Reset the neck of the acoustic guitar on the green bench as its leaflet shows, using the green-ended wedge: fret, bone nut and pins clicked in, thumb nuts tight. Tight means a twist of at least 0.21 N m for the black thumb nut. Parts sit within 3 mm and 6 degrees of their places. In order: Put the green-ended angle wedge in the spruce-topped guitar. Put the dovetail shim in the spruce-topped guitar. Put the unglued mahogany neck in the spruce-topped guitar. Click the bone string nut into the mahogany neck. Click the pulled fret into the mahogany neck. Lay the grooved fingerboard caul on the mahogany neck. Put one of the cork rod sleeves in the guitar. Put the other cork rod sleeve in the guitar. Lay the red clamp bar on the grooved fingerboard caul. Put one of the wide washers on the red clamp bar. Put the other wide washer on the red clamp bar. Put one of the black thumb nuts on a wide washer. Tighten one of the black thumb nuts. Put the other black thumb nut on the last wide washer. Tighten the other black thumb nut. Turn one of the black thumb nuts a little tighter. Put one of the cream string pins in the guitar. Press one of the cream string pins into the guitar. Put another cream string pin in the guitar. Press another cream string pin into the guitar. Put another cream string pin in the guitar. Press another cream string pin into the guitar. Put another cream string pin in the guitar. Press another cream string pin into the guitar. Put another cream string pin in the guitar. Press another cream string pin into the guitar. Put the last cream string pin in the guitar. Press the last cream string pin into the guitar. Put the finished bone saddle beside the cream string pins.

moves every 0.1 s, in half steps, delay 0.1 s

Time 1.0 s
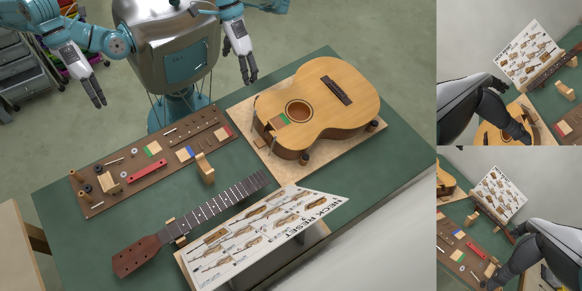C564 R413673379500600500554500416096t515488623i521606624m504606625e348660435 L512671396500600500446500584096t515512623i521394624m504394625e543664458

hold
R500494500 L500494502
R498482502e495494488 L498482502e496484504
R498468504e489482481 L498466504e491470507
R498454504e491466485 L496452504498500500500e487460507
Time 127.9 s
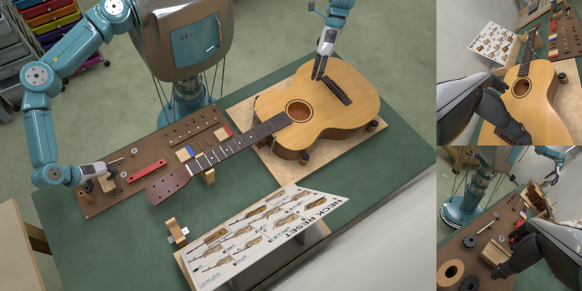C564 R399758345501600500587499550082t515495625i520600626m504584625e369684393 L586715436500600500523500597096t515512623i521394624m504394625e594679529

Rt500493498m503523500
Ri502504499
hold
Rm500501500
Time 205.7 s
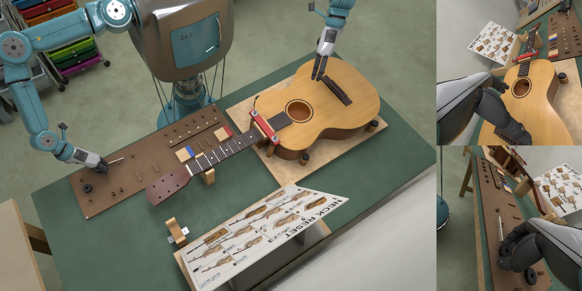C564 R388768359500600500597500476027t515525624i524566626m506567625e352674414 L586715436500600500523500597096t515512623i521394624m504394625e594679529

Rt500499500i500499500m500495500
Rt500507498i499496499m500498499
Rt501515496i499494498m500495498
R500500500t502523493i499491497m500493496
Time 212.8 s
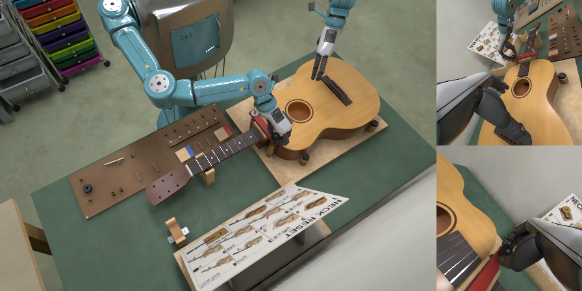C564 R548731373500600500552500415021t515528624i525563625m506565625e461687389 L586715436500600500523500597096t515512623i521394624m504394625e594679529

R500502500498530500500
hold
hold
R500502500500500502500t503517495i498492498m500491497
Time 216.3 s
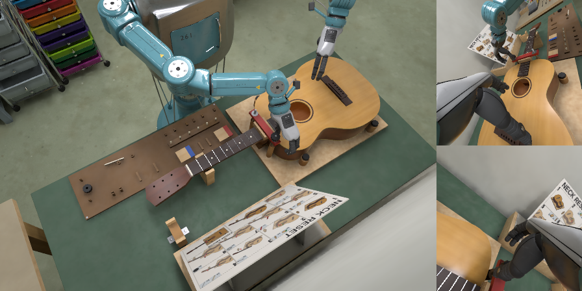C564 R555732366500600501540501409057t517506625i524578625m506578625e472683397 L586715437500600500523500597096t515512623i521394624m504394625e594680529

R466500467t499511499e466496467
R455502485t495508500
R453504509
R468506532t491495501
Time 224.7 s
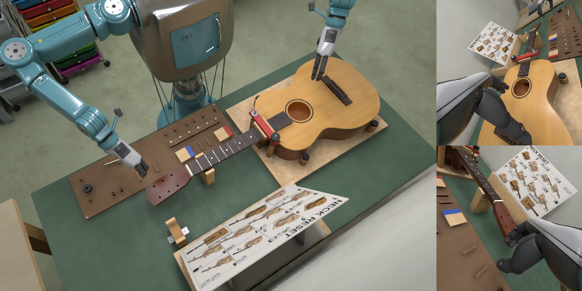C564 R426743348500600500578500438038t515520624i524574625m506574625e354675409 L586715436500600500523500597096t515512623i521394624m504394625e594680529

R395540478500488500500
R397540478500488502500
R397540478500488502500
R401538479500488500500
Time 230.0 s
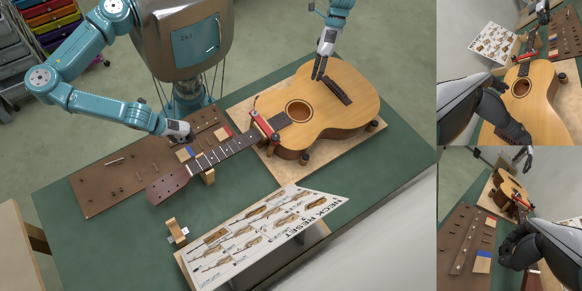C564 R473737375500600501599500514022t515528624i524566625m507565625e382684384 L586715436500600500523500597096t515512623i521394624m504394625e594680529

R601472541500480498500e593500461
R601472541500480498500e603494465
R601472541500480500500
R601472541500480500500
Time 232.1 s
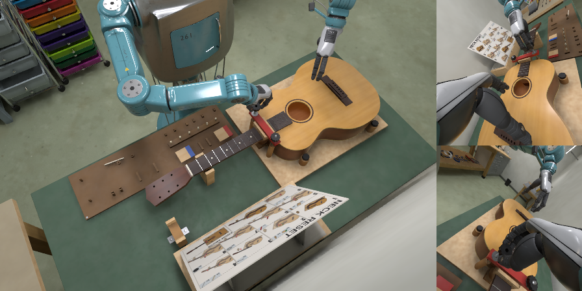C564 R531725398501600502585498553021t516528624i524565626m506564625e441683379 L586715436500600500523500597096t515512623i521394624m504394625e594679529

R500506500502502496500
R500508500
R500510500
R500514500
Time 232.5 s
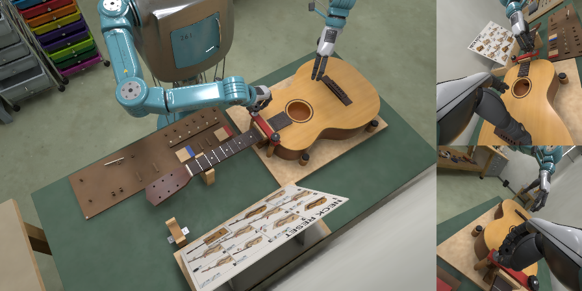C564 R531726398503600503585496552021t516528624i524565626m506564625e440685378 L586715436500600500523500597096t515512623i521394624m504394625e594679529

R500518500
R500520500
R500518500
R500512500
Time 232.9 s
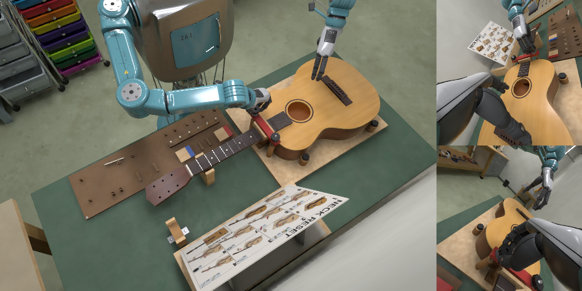C564 R531730398503600503585496552021t516528624i524566626m506564625e440686379 L586715436500600500523500597096t515512623i521394624m504394625e594679529

hold
hold
R500500500498534500500
R498502500498570500500
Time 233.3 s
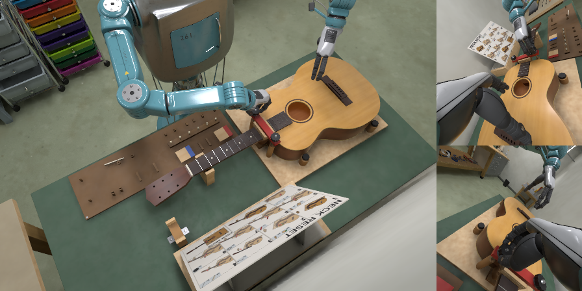C564 R532731398503600503587496549021t516528624i525566626m506564625e439686378 L586715436500600500523500597096t515512623i521394624m504394625e594679529

R498502502500586500500e475502492
R498502502502590500500
R500500502502592498500
R500500502500594498500
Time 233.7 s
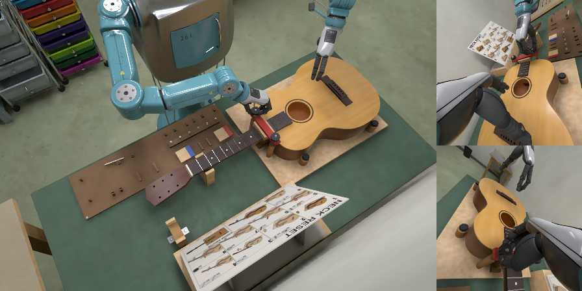C564 R531731398503600501600497498021t515529624i525566626m506564625e436686377 L586715436500600500523500597096t515512623i521394624m504394625e594680529

R500500502498596500500
R502500502498596500500
R500500502500568500500
R500500500500530500500
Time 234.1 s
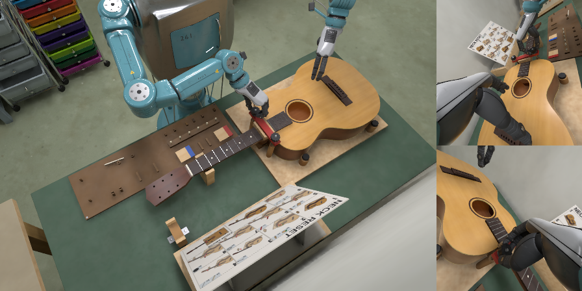C564 R531731399504600498571496430021t515529624i525566626m506564625e448689382 L586715436500600500523500597096t515512623i521394624m504394625e594680529

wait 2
Rt503517495m500493498
Rt501508498i499495499m500497499
Rt500499500i500501500m500501500
hold
Rt500499500i500502500m500502500
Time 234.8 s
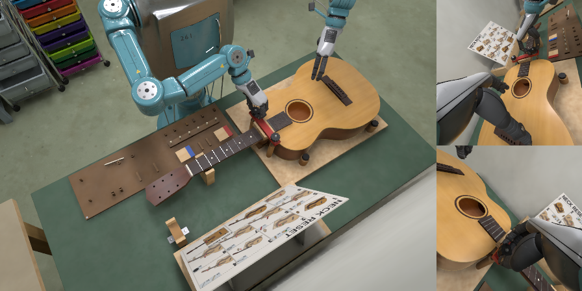C564 R531731399503600498566496425025t514526624i525567626m506566625e449689382 L586715436500600500523500597096t515512623i521394624m504394625e594680529

Rt500498500i500502500m500502500
Rt500496500i500504500m500504500
Rt501490500i500509500m500509500
Rt501490500i499510500m500511500
hold
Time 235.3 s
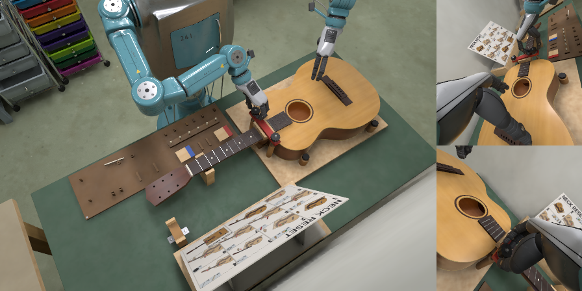C564 R531731399503600497566496425041t515519624i525575626m506574625e449689382 L586715436500600500523500597096t515512623i521394624m504394625e594680529

hold
hold
hold
R514500499502496502500
R534498496504490506500
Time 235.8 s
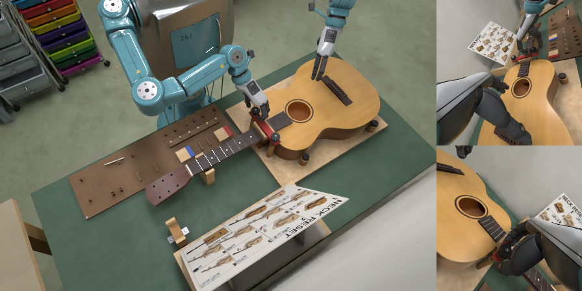C564 R531731399503600498566496425048t515515624i524579626m506578625e449689382 L586715436500600500523500597096t515512623i521394624m504394625e594680529

R545498491504486506500
R547500487502484502500
R538500479500484500500
R525498466500484500500t499505500
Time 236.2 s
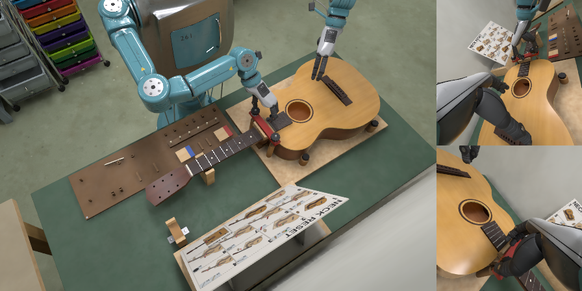C564 R540731397500600500574500433052t516511624i524579626m506578625e454688385 L586715436500600500523500597096t515512623i521394624m504394625e594680529

R505500460500484500500
R483500461498486498500t495506500
R464502475498484498500t493502500
R454504497500484500500t492498500
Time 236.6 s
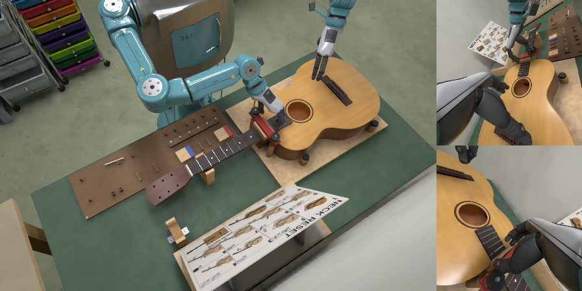C564 R541731390500600500581499441042t519521624i524579626m506579625e449688382 L586715436500600500523500597096t515512623i521394624m504394625e595680529

R462504521502484502500t494494500e465498485
R477504540500484500500t497492500e482498493
R499502546500482500500t501492500
R519502545502482500500t504494500
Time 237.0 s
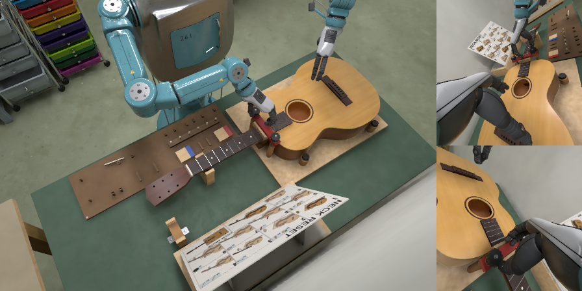C564 R534731394500600499587499451046t508518624i524579626m506579625e445688380 L586715436500600500523500597096t515512623i521394624m504394625e594680529

R536500533502484500500t507496501
R545500513500486500500t510502501
R541498489500486498500t508507501
R530500470500484498500t505511500
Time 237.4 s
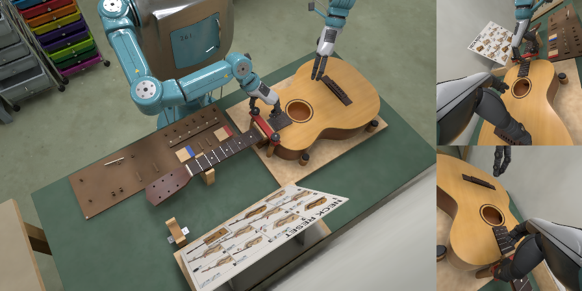C564 R541731400499600500593501462058t515506624i524579626m506579625e450688383 L586715437500600500523500597096t515512623i521394624m504394625e594680529

R507500460500484498500t501511500
R485500459498484500500t496509500
R466502471498484500500t494504500
R457504491500484500500t492497500
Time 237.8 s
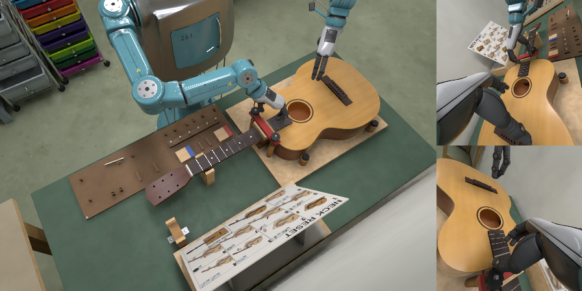C564 R542731393500600500596500473040t523524624i524579626m506579625e447688381 L586715436500600500523500597096t515512623i521394624m504394625e595680529

R459506517500484500500t492491501
R469506538500484502500t495486501e478498492
R490504549500484502500t500485502
R512502553502484500500t505487501
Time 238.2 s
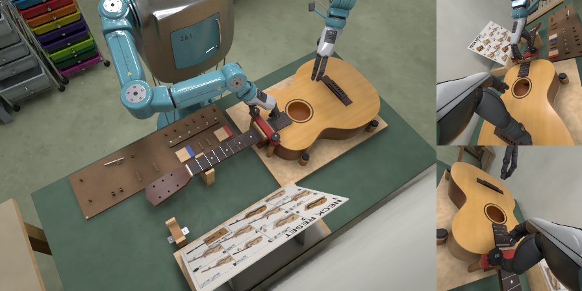C564 R535731396500600499599500484045t507519623i524579626m506579625e442687379 L586715436500600500523500597096t515512623i521394624m504394625e594680529

R531502538502484500500t509495501
R543500515500484500500t509502501
R541500493500484500500t507507501
R530500472500484498500t503511500
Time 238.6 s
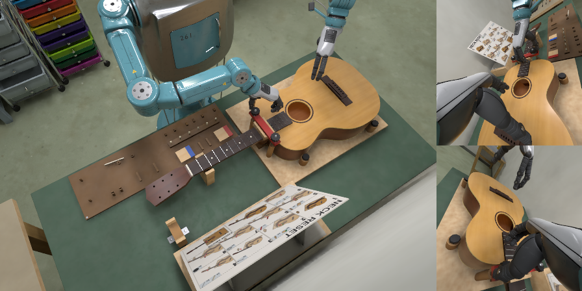C564 R542731403499600500600501496060t518504624i524579626m506579625e449688382 L586715436500600500523500597096t515512623i521394624m504394625e594680529

R511500461500484498500t498512500
R487502457498484500500t495509499
R468504468498484500500t490503500
R455506487500484500500t491495500
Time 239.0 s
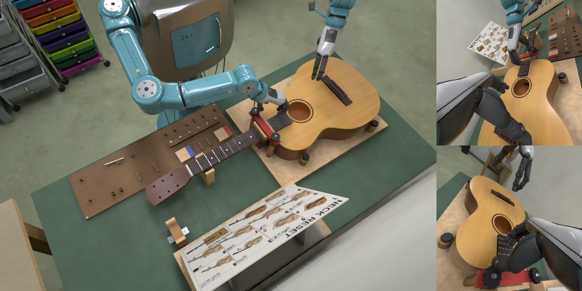C564 R543731396500600500600500507039t523525623i524579626m506579625e447688381 L586715436500600500523500597096t515512623i521394624m504394625e594680529

R453506513500484502500t491489501
R461506533500484502500t496485502
R484504549502482502500t501485502
R508502553502482500500t506490501
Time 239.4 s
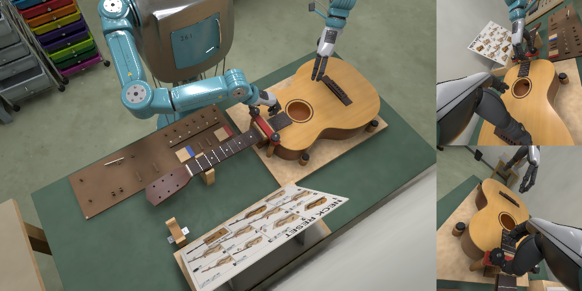C564 R535732399500600499598500519048t506516623i524579626m506579625e442689380 L586715436500600500523500597096t515512623i521394624m504394625e594680529

R527502538502484500500t509497501e533496512
R541502519500486500500t510504501
R540500497500484500500t507510501
R532500476500484498500t501515500
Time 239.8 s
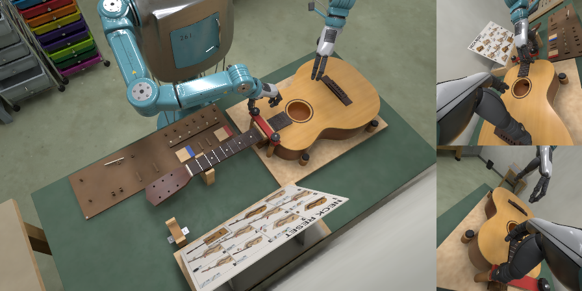C564 R541732406499600500595501530062t520502624i524579626m506579625e450689383 L586715436500600500523500597096t515512623i521394624m504394625e594679529

R513502461500484498500t496514500
R491502453498484498500t492511500
R471504464498482500500t491502500
R455506483498482502500t489495501
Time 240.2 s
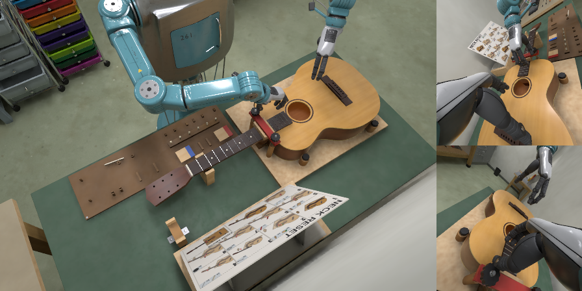C564 R543731399501600500591499541037t522527623i524579626m506579625e449689383 L586715436500600500523500597096t515512623i521394624m504394625e594679529

R446506500500484502500t491488501
R443506512502484502500t496482502
R457506511502488502500t502482502
R482502501t505488501
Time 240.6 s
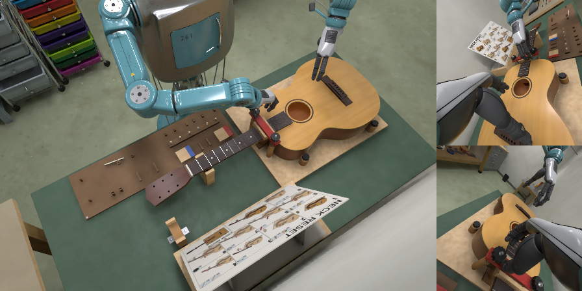C564 R533732399500600500586500551046t509518624i524579626m506579625e442691380 L586715436500600500523500597096t515512623i521394624m504394625e594679529

R497500492t505498501
R500500494t505502500
Rt503504500
hold
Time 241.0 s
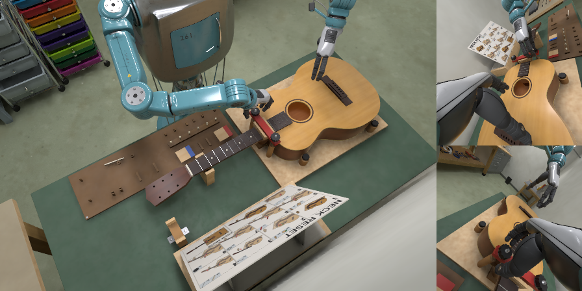C564 R532732398500600500585500552050t514513624i524579626m506579625e442691380 L586715436500600500523500597096t515512623i521394624m504394625e594679529

Ri500498499m501499500
Rt500506500i500494499m501495500
R500502500t500510500
Rt500505500i500496500m500495500
Rt500504500i500496500m500495500
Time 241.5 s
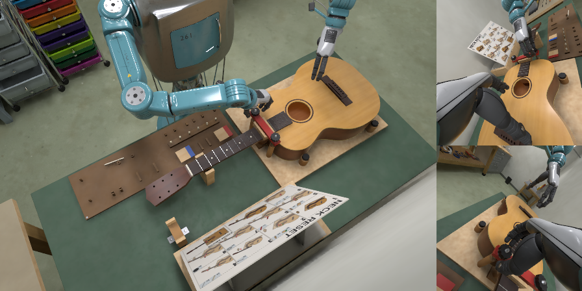C564 R532732399500600500585500552038t515520624i524574625m507574625e442691380 L586715436500600500523500597096t515512623i521394624m504394625e594679529

Rt500503500i500496500
Rt501504499i500499500m500498499
Rt500499500m500499500
Rt500502500i500499500m500499500
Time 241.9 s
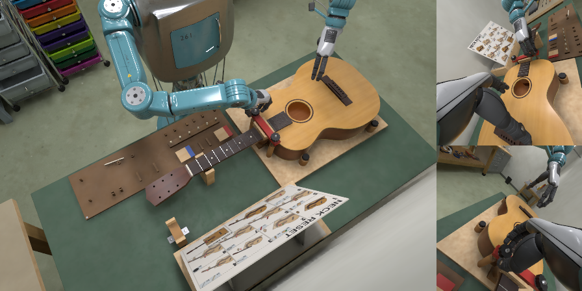C564 R532732399500600500585500552031t515524624i524571625m507570625e442691380 L586715436500600500523500597096t515512623i521394624m504394625e594679529

Rt501510498i499495499m499495499
Rt500499500i500501500m499500500
Rt500499500i500500501m500501500
Rt500497501m500501501
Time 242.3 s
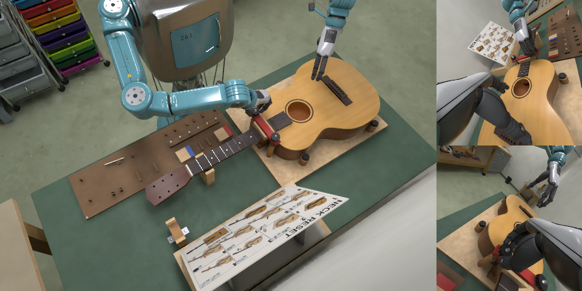C564 R532732398500600500585500552029t515525624i523570625m506569625e442691380 L586715436500600500523500597096t515512623i521394624m504394625e594679529

Ri500496501m500496501
Ri500494500
Ri500493500m500495500
Ri500493500m500494500
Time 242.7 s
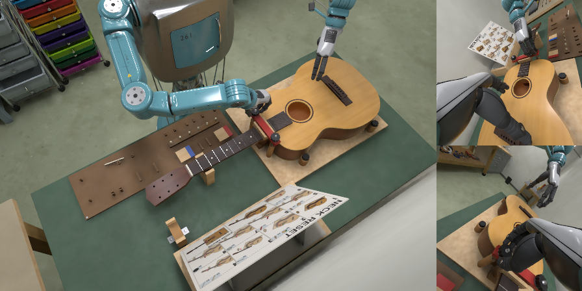C564 R532732399500600500585500552027t515524625i524566626m506566626e442691380 L586715436500600500523500597096t515512623i521394624m504394625e594679529

Rt500508498i500495498m500496498
Rt501518496i499491497m500493497
Rt502527491i498487495m500489494
Rt503526491i498486495m500488494
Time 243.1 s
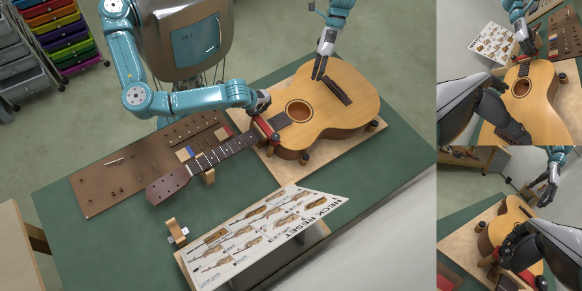C564 R532732399500600500585500552022t515527624i524564626m506563625e442691380 L586715436500600500523500597096t515512623i521394624m504394625e594679529

R500500500500520500500t503526491i497484494m499487494
R500500500500546500500i497484495
R498498500500562500500
R498498500500566500500i498485495e483484491
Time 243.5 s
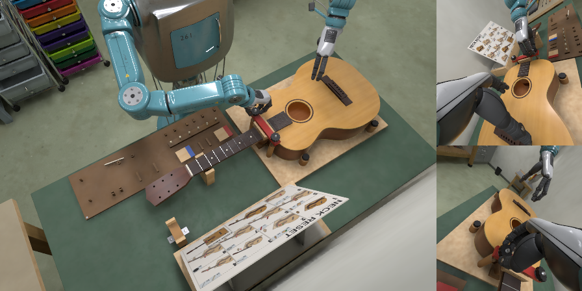C564 R532732399500600500596500527021t514528624i524564626m506563625e439690379 L586715436500600500523500597096t515512623i521394624m504394625e594679529

R500500500500566500500
R500500500500566500500
R500498500500566500500
R500500500500566500500
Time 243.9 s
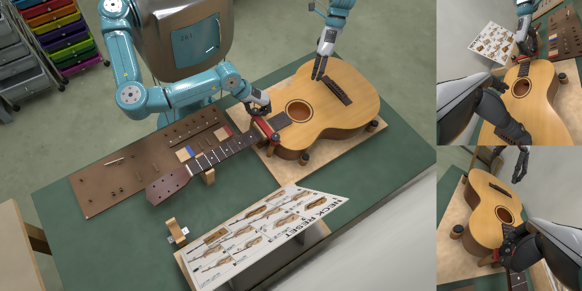C564 R532732398500600500598500479021t514528624i524564626m506563625e439689379 L586715436500600500523500597096t515512623i521394624m504394625e594680529

R500500500500566500500
R500500502500568500500
R500500502500568500500
R500500502500566500500e549498522
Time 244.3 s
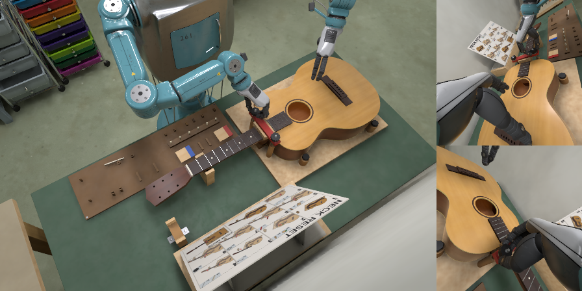C564 R532732398500600500576500435020t514527624i524564626m505563625e447691382 L586715436500600500523500597096t515512623i521394624m504394625e594680529

R500500502500566500500
R500498502500566502500t506526491m500488495
R502500502500566502500e556488530
R502500502500566500500e554464528
